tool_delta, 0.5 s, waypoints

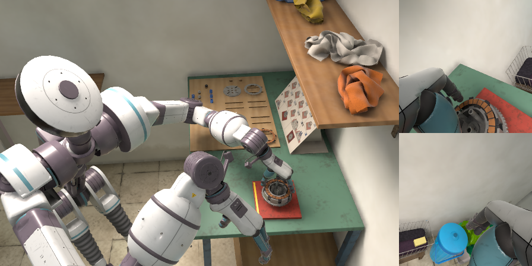R 84 893 507, 0 100 0, 75 0 -66, 119, tips 21 -14 152, 30 130 154, 6 130 155. L 284 1246 949, 3 100 0, -94 3 34, 72, tips 22 4 154, 21 -120 155, 8 -56 78. Base. Camera 1351, -3 69 72, 100 4 0

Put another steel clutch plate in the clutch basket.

R500500500t500500500 L499499460500500500509t499506499i500493499m500501514 B500500500
